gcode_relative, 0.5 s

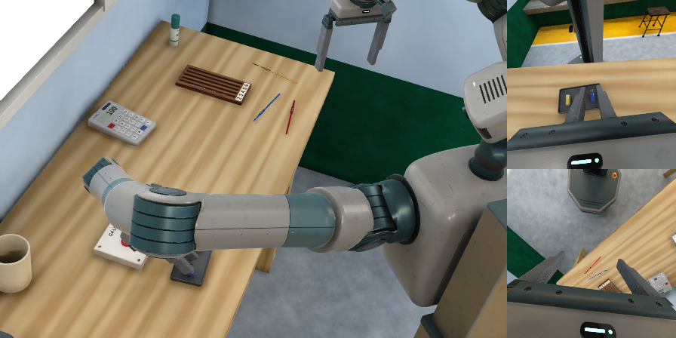R 519 55 286, 0 0 -100, 0 100 0, 128. L 227 517 43, -38 -59 -71, -84 54 0, 25. Camera -733 937 1306, 64 -36 -68, -36 -92 14

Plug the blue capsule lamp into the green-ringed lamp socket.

T2 G91 G1 X-0.6 Y-0.3 Z0.5
